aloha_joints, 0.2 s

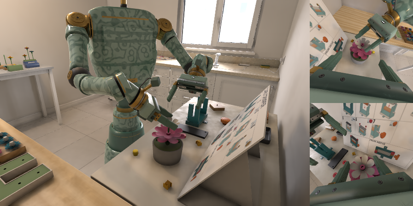R joints 48 10 -28 64 -134 77 -76, 612 -37 1002, 29 75 -59, 93 -36 0, 70. L joints 41 22 -35 92 -137 71 -47, 560 49 1040, 40 -71 -58, -87 -49 0, 110. Torso joints 422. Base. Camera 1053 -338 1281, -82 44 -38, 46 89 2
[0.714, 0.386, -0.612, 1.605, -2.392, 1.248, -0.819, 1.00, 0.830, 0.172, -0.490, 1.115, -2.332, 1.348, -1.327, 0.63, 0.422, 0.000, 0.000, 0.000]

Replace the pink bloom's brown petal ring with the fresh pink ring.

[0.714, 0.386, -0.612, 1.604, -2.391, 1.248, -0.819, 1.00, 0.828, 0.170, -0.489, 1.102, -2.325, 1.340, -1.339, 0.63, 0.422, 0.000, 0.000, -0.001]
